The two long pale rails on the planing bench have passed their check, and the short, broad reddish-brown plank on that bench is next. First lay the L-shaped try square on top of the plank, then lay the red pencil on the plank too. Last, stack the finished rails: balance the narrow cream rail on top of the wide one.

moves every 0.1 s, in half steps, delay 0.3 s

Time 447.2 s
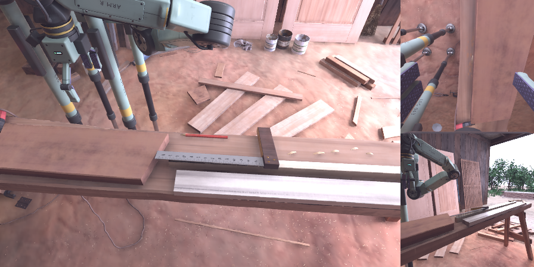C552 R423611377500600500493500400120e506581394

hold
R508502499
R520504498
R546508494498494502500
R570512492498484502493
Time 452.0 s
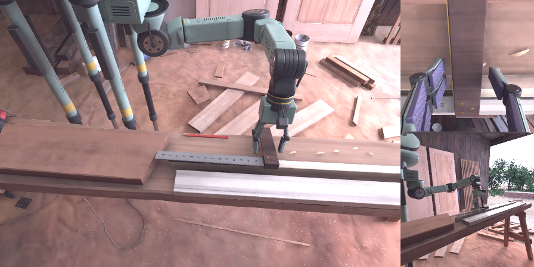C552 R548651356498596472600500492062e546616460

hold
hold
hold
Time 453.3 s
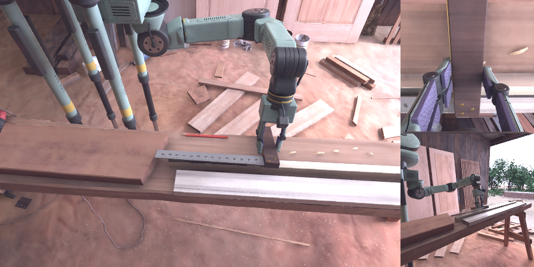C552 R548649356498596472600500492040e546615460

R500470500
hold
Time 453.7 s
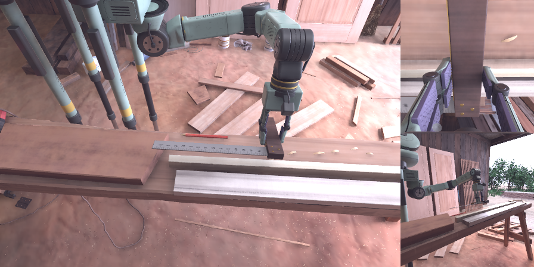C552 R548638356498596472600500492040e546609458

R488498500
R469498499502500500500
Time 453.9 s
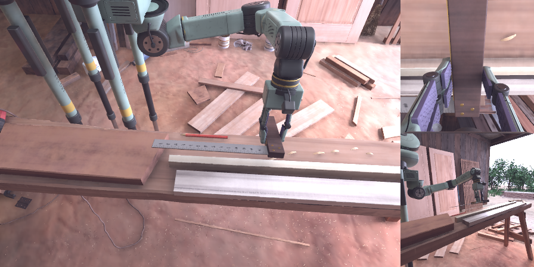C552 R548637356498596472600500492040e546608458

R441498498506500499500
R416498497510500500500e498486476
R398496496512500500500e496480464
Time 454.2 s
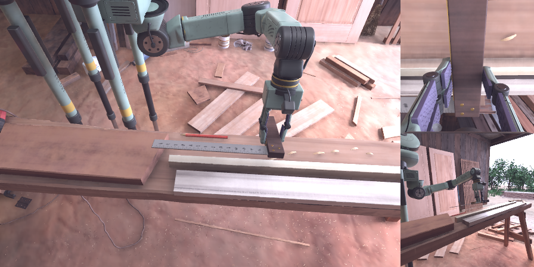C552 R547638356498596472600500492040e546608458

R389496495514502500500
R384496496516502497500
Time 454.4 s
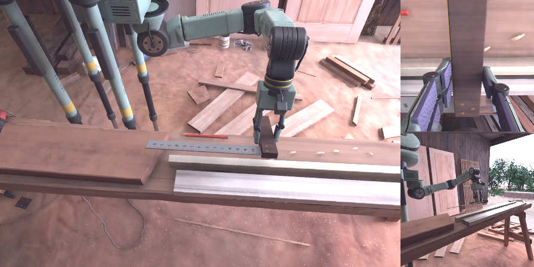C552 R542637356499596474600499492040e545607457

R384498496516500499500
R386498496514500500500
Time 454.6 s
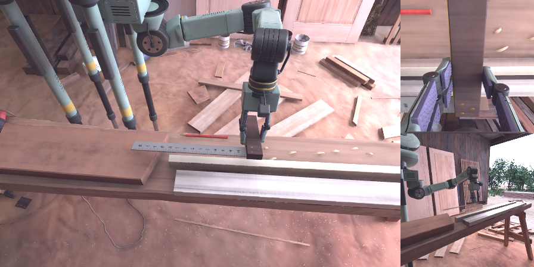C552 R532637355499597478600499493040e545605454

R383496494514502500500
R384496496516502499500
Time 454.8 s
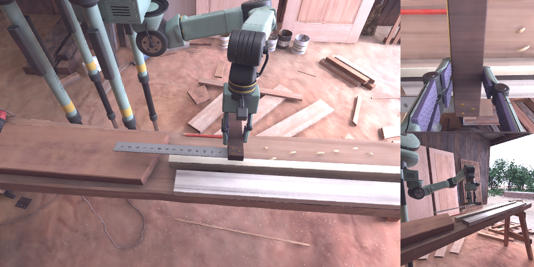C552 R519637355500599483600499492040e544601449

R386496496516500499500e467472418
R387496496514500498500e463476419
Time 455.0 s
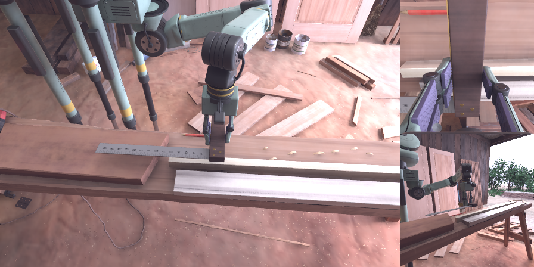C552 R507637354501599488600498492040e542597442

R385496494510500498500
R383496494
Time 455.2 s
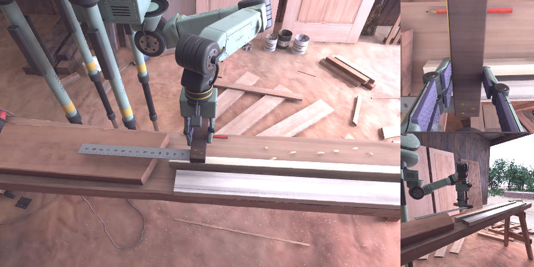C552 R495637354502600494600498491040e539593434

R387498496
R389508495500502502500
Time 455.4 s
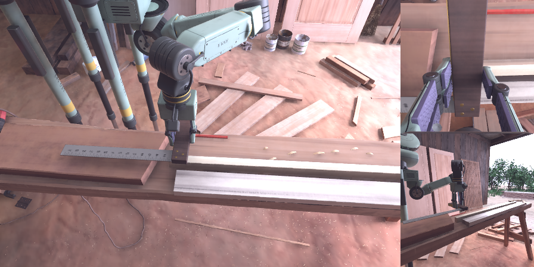C552 R483637353503600499600497492040e535591425

R398518496e459512430
R428532496e477540439
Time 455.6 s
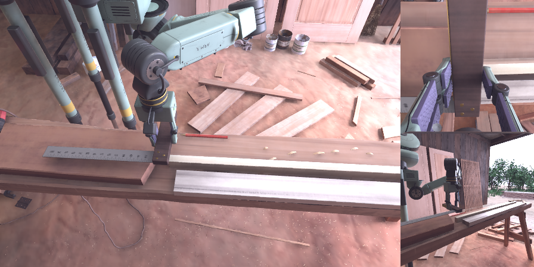C552 R471636353504600502600496492040e530588418

R463542498e493542463
R486536499
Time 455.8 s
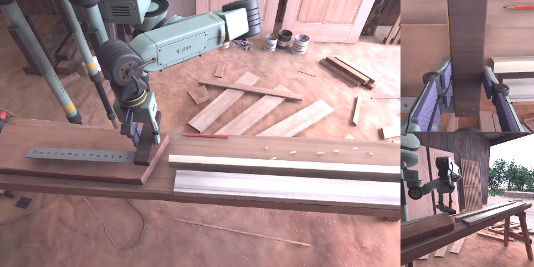C552 R459637352504600502600496491040e525586411

R496524499
hold
